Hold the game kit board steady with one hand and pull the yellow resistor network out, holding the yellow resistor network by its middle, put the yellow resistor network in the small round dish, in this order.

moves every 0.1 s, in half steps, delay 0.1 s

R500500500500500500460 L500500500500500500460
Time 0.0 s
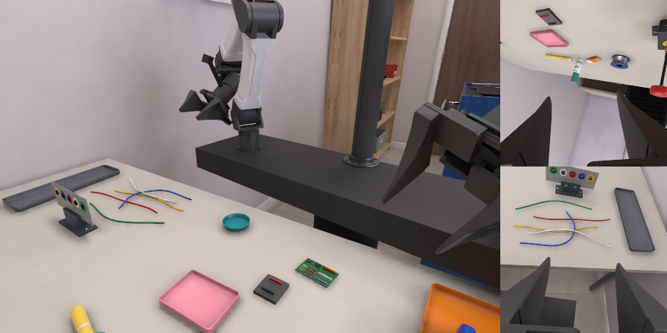C522 R457537458438561450425474562075 L545543323419554476546531417075

R498498490502496500460 L500502500500502500460
R497496476504490500460 L498504502498504498460
R492494446510480500460 L496506506498510496463
R485490417514468499467 L494508510494518494500
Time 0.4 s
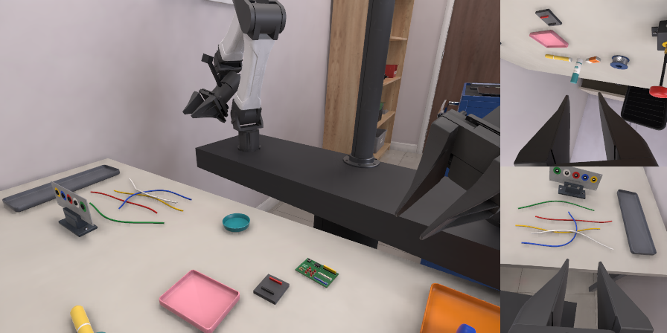C522 R457536456440561449423473558022 L545543323420554476546531417022

R482490387520454501500 L493510514492524492500
R479490369524446501500 L491512522490532488500
R481492367526446503500 L489516526487536486500
R481494375528448507500 L491516528487540484500
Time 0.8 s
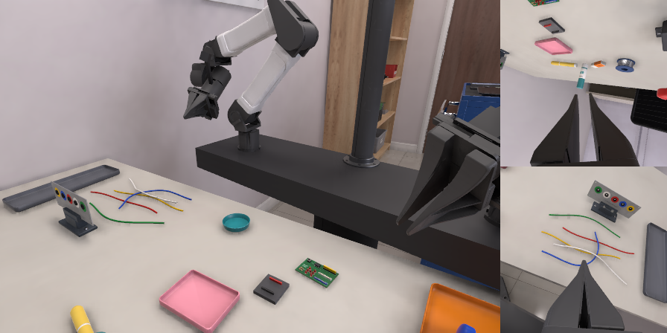C522 R458534436457566438410464525000 L544545325420557482539527412013

R486496386530452511500 L493516526487540484500
R490500394531452519500 L495516526487540484500
R500508402531448525500 L497516526487542484500
R510510408529446529500 L497514528487542484500
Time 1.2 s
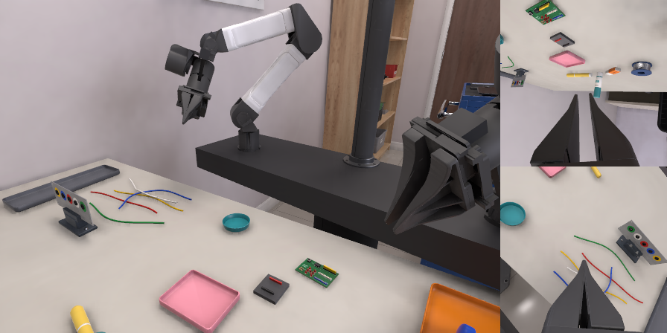C522 R461534414479573435411458482000 L542547328422562494522518404013

R523514413525442533500 L497514528487542482500
R531518417523438537500 L497514528487542482500
R541524424520434539500 L499514528489540482500
R547528430516430543500 L499516526489540482500
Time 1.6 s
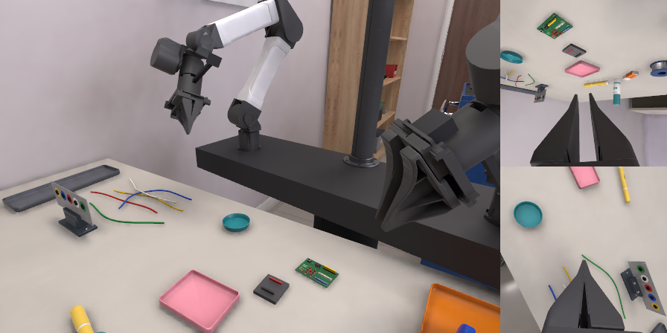C522 R468536400491578438427452451000 L540548332426567504505512401013

R555532434512428546500 L501516528489540482500
R562534436506428548500 L501516528489540484500
R566534435502428548500 L501516528489540484500
R568536435498428548500 L501518526487540484500
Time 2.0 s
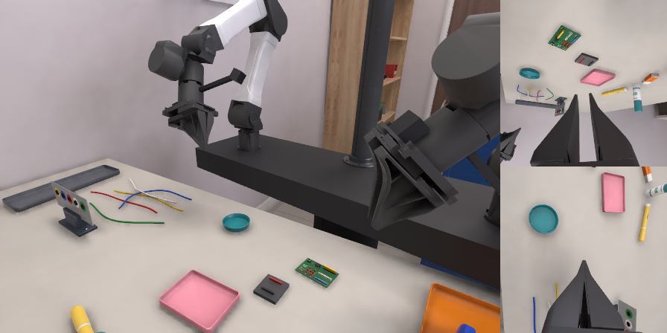C522 R480541390500581441459446426000 L539550335433573513488507401013

R570538437492426548500 L499520526487540482500
R574540437488426547500 L499522524487540482500
R576544437482426547500 L501526522487540482500
R578546437480428545500 L503528520485538483500
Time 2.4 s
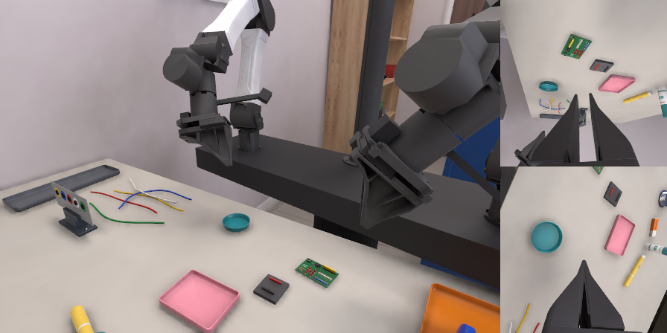C522 R494548382508581441498441419000 L537553339441578521470504405013

R575546433474428543500 L503532520485538483500
R573544425469428539500 L501534518485538485500
R571544419465428537500 L499538516485538485500
R571544415461428534500 L499542516485538485500
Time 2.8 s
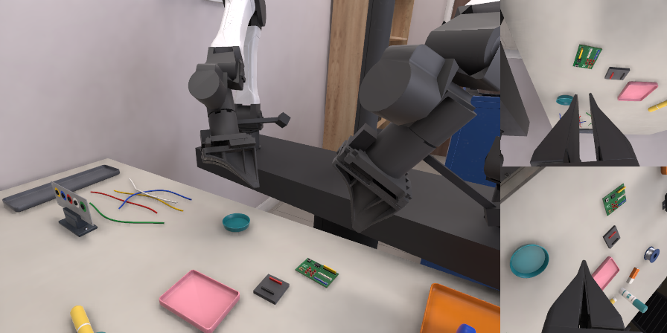C522 R505556376516579441530439427000 L537557343451583526456502410013

R569540411457428530500 L499544514485538485500
R567536411455432524500 L498542512485536487500
R561528418457436518500 L498538508486532489500
R553520424460444512500 L498532506488528490500
